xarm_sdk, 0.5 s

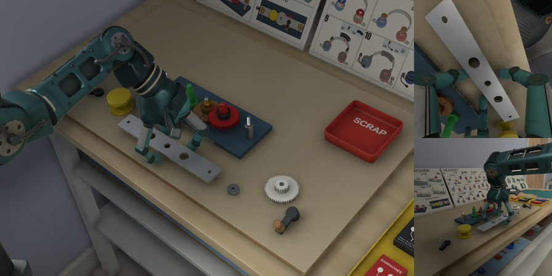R 340 -195 26, 0 -1 -100, 7 100 -1, 62, tips 0 -39 146, 34 20 146, -34 20 146. Base. Camera -441 -454 894, 67 16 -72, 13 -99 -9
arm.set_servo_cartesian([340.1, -195.4, 26.3, -179.6, 0.1, 176.1])
arm.set_gripper_position(357)
arm.move_thumb(0.0, -38.8, 145.9)
arm.move_index(34.3, 19.8, 146.0)
arm.move_middle(-34.4, 19.9, 145.5)
base.move(0.0, 0.0, 0.0)

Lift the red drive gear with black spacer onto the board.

arm.set_servo_cartesian([353.6, -214.9, 70.8, -179.6, 0.1, 174.0])
arm.set_gripper_position(256)
arm.move_thumb(0.0, -29.6, 137.1)
arm.move_index(25.5, 14.6, 136.1)
arm.move_middle(-25.1, 14.2, 136.3)
